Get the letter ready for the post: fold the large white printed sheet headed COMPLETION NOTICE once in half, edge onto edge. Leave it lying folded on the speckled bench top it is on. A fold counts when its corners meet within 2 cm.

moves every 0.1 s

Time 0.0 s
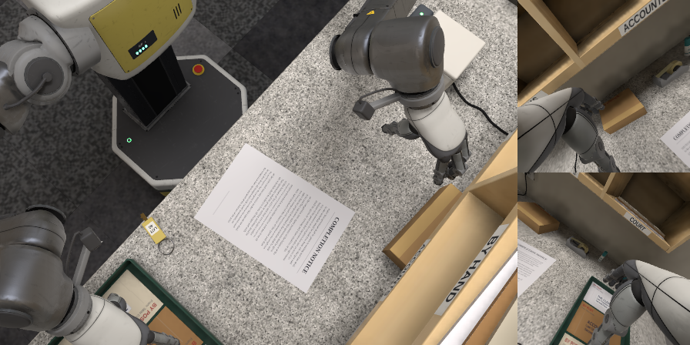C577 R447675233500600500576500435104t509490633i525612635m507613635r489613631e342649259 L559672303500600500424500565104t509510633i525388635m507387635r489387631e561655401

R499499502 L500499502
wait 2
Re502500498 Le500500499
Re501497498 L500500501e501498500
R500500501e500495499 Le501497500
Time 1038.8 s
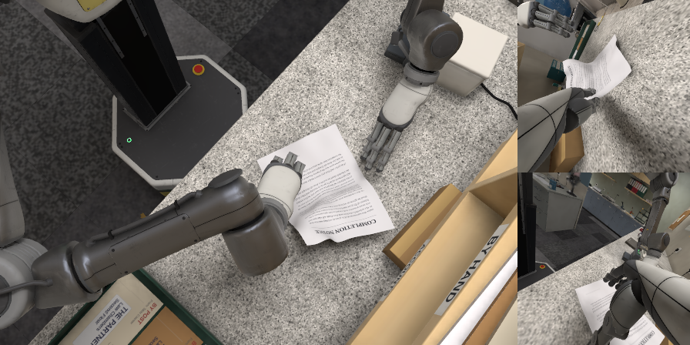C577 R497695290493600503545500589104t509490633i525613634m507612635r489613631e406643249 L570723331534592480566491574038t531395601i528348608m505335610r481343605e565616423

R486486482499507498500 L487499510
R488487477499510498500 L483500510500501501500
R490488472499511497500 L481501510499500502500
R493489467499512497500 L479502508499500502500
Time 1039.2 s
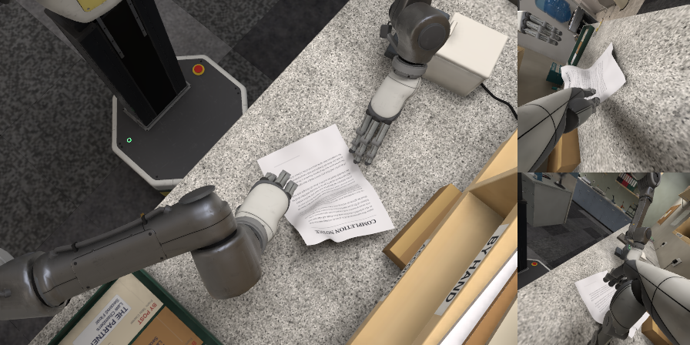C577 R492690280497600503556499583104t509490633i525613634m507612635r489613631e395639247 L563723335533592480567493574038t531395601i528348608m505335610r481343605e565616427

R494492463499513498500 L478503507
R495493458499513498500 L478503506500500501500
R496495459499512498500 L480503504499500502500
R497497474499507498500 L483504502499500503500
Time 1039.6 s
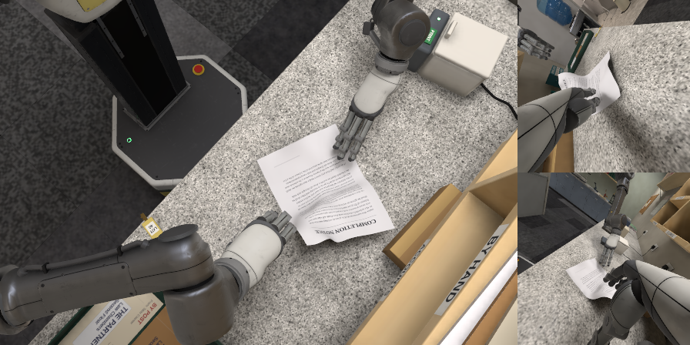C577 R491687263501600502570498571104t509490633i525613634m507612635r489613631e388636246 L555725337531593479566494574038t531395601i528348608m505335610r481343605e565620431

R498499491 L485505502500500504500
R500499500 L487506501500500505500
L488508500501500505500
L490510499501500505500
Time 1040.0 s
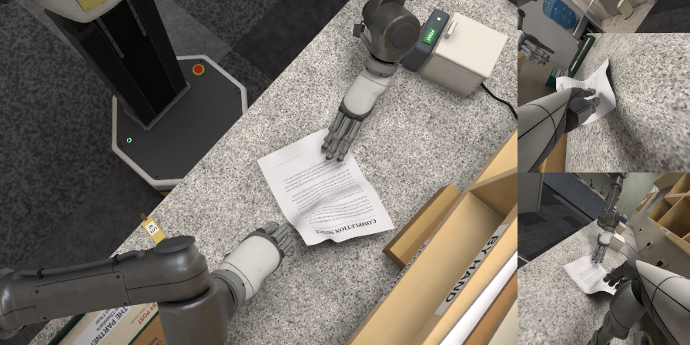C577 R491687260501600502572498570104t509490633i525613634m507612635r489613631e387636246 L549728337525594479567498574038t531395601i528348608m505335610r481343605e565623430

L490511498500500505500
L490513497500500506500
L492513497501500505500
L495509498500500503500
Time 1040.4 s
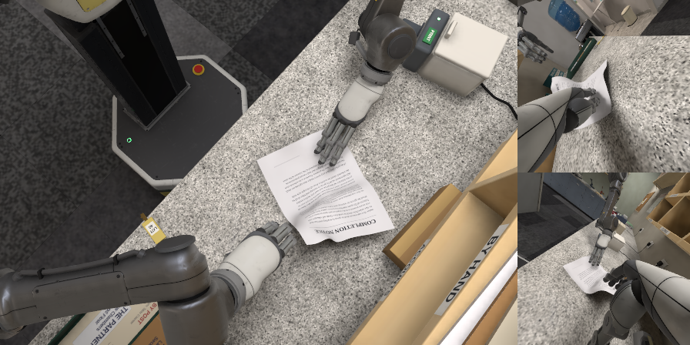C577 R491687260501600501572498570104t509490633i525613634m507612635r489613631e387636246 L545733335518596480567503574038t531395601i528348608m505335610r481343605e564628427

L498506500
L499504501
L499504500
L499504501
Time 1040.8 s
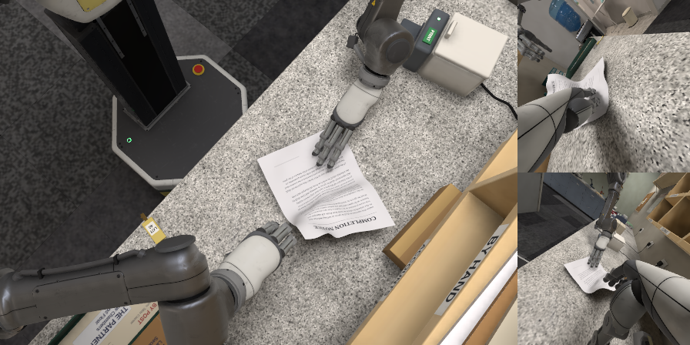C577 R491687260501600501572498570104t509490633i525613634m507612635r489613631e387636246 L545736335517596480567504575038t531395601i528348608m505335610r481343605e564631427

L500504501
L500504501
L499504501
L499503501i501497496
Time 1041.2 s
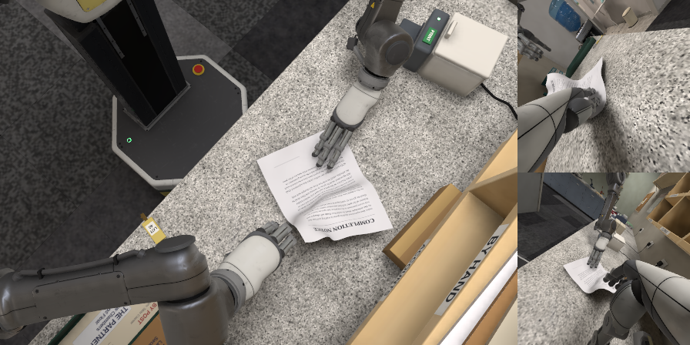C577 R491687260501600501572498570104t509490633i525613634m507612635r489613631e387636246 L545738335517596479567504574038t531395600i528346607m505335610r481343605e563633428

Lt500501501i502497495
Li502497495
hold
Li502497495
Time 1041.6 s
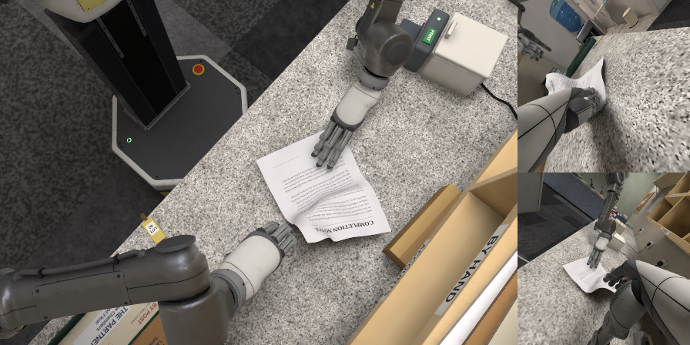C577 R491687260501600501572498570104t509490633i525613634m507612635r489613631e387636246 L545738335516596479567505575038t531394599i528345605m505335610r481343605e563633428

Li502497494
Lt499502503i502496493
Li500497495
Lt499503504i499498498
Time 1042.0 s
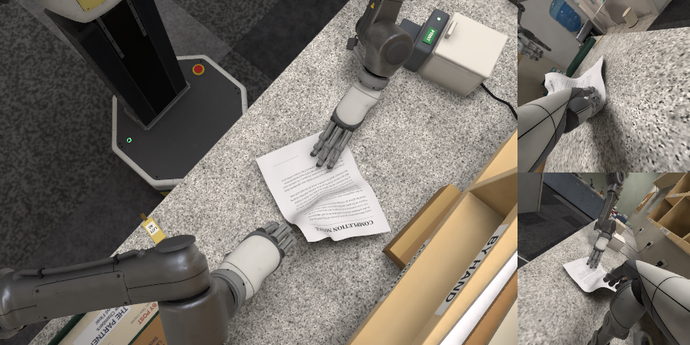C577 R491687260501600501572498570104t509490633i525613634m507612635r489613631e387636246 L545738335516596479567505574038t531394599i530344603m505335610r481343605e563633428

hold
Li500499499
Lt499504504
Lt499504505
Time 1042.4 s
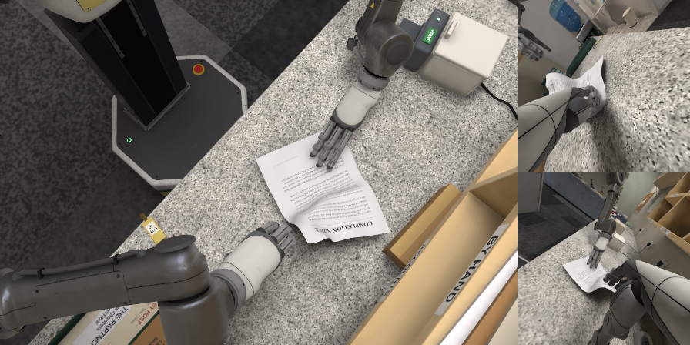C577 R491687260501600501572498570104t509490633i525613634m507612635r489613631e387636246 L545738335516596479567505574039t531394599i529343602m505335610r481343605e563633428

hold
Lt499504505
hold
Lt499505505
Lt499505506
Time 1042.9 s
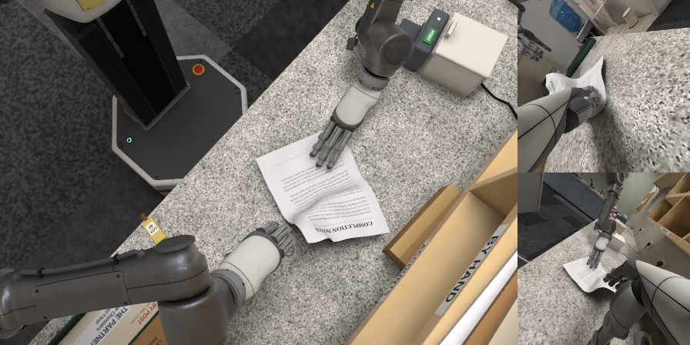C577 R491687260501600501572498570104t509490633i525613634m507612635r489613631e387636246 L544738335516596479567505574040t531395600i529343602m505335610r481343605e563633428

L500502501501500499500
L499504501501500502500t499504505
L499506501502500505500t499505506
L496506502502499504500
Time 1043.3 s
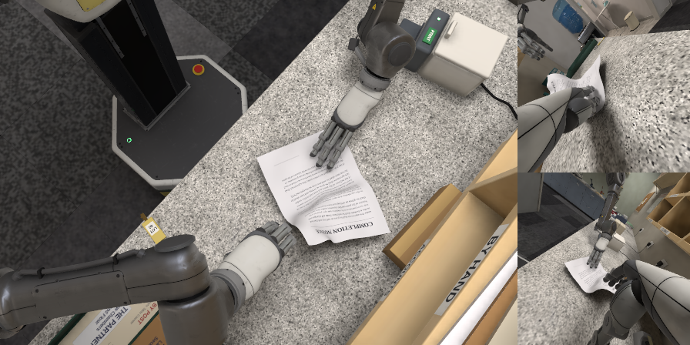C577 R491687260501600501572498570104t509490633i525613634m507612635r489613631e387636246 L544738335512597480566507574039t531394600i529343602m505335610r481343605e563633426

L492504503501497501500
L488503505501496499500t498506507
L487503506501497498500
L486503506501497498500t498507507
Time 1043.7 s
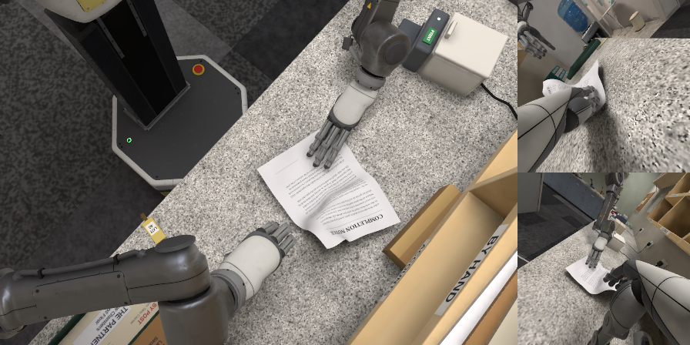C577 R491687260501600501572498570104t509490633i525613634m507612635r489613631e387636246 L541739336510598481563509577039t531394600i529343602m505335610r481343605e563635429

L486503505501496498500t498507508
L484503505501496498500
L483503506501495498500t499505506
L481503507501495498500t498506507
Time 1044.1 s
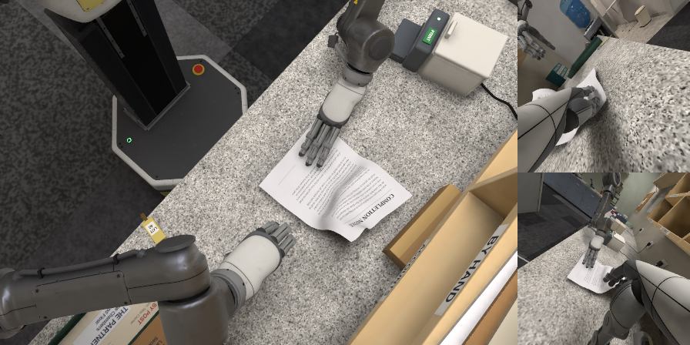C577 R491687260501600501572498570104t509490633i525613634m507612635r489613631e387636246 L535739338512598481557509581040t531395600i529343602m505335610r481343605e561639434

L480503507501495498500t498507508
L480503507501495499500
L480504507501495499500
L480504506501495498500
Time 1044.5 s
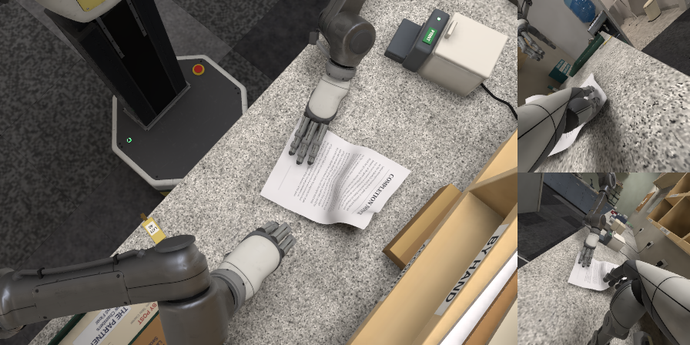C577 R491687260501600501572498570104t509490633i525613634m507612635r489613631e387636246 L527739340513598482551509586040t531395601i529343602m505335610r481343605e559645439

L479504506501495498500t498507508
L479503506501495498500
L479503506502495498500t498508508
L479504505502495498500
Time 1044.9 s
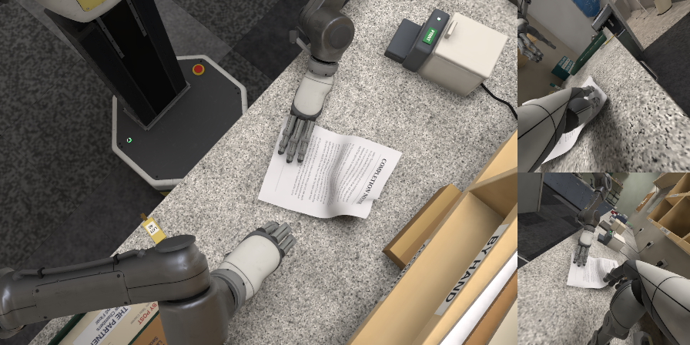C577 R491687260501600501572498570104t509490633i525613634m507612635r489613631e387636246 L520739341514598484544509590040t531395600i529343602m505335610r481343605e556652442

L479504505501495498500
L480504505501495498500
L481503505502495498500t498506507e494512496
L482503504502496499500
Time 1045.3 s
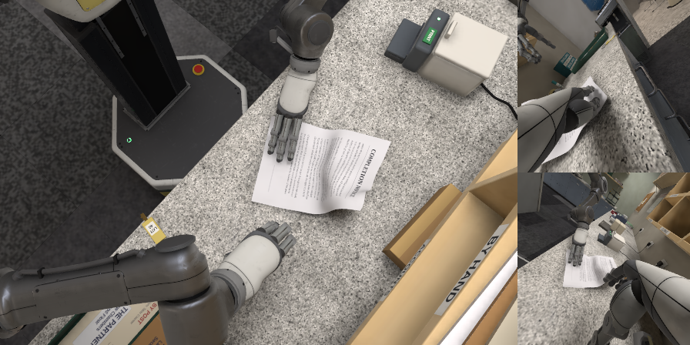C577 R491687260501600501572498570104t509490633i525613634m507612635r489613631e387636246 L512739343516598485536509593041t530396600i529343602m505335610r481343605e552658444

L484504504501496499500
L485503504501497498500
L486503504502497498500t499505507
L488503503502497499500
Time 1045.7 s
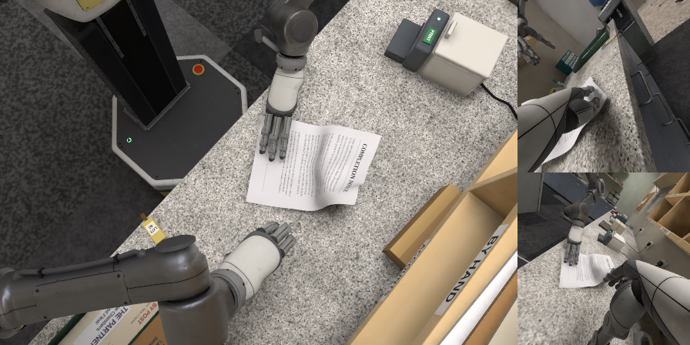C577 R491687260501600501572498570104t509490633i525613634m507612635r489613631e387636246 L506739343517598486531509595040t531395600i529343602m505335610r481343605e549663445

L489503503502497499500t499504505
L492503502t498506507
Lt498506507
Lt498506506
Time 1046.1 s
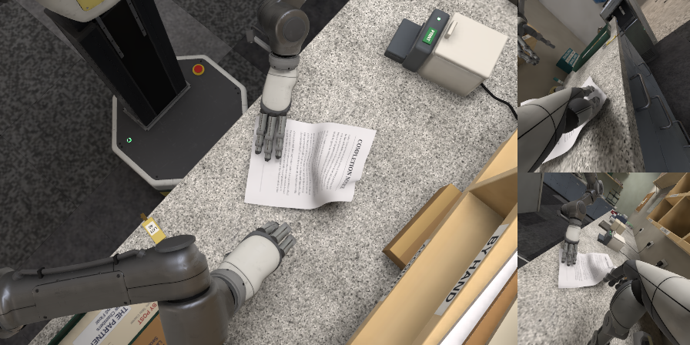C577 R491687260501600501572498570104t509490633i525613634m507612635r489613631e387636246 L503739344517598486528508596040t531395600i529343602m505334610r481343605e548665445

Lt498507507
Lt499505506
hold
hold
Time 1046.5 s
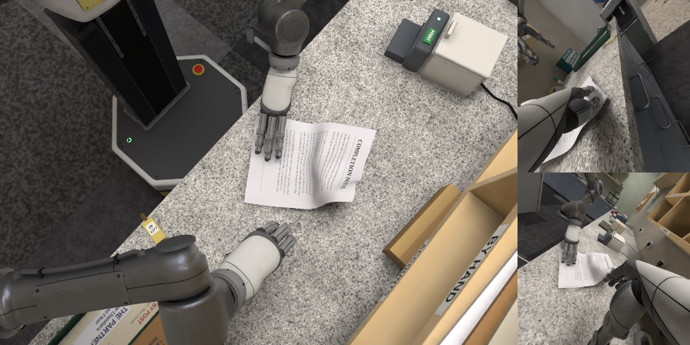C577 R491687260501600501572498570104t509490633i525613634m507612635r489613631e387636246 L503739344517598486528508596040t531395600i529343602m505334610r481343605e548665445

hold
Lt498506506
hold
Lt499505506
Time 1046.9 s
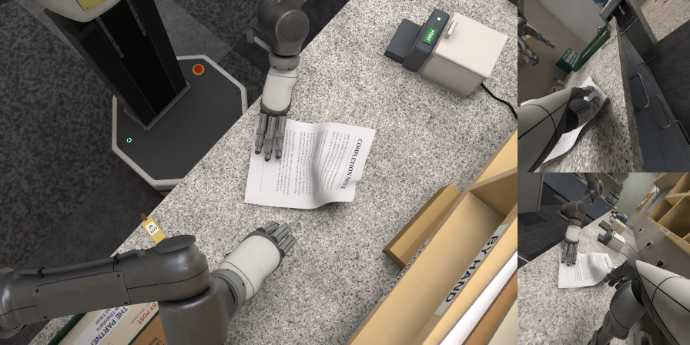C577 R491687260501600501572498570104t509490633i525613634m507612635r489613631e387636246 L503739344517598487528508596040t531395599i529343602m505334610r481343605e548665445

L502503503t498507508
L505503505t499505506
L509502507501501498500t499502503
L511502509501502499500t499503504
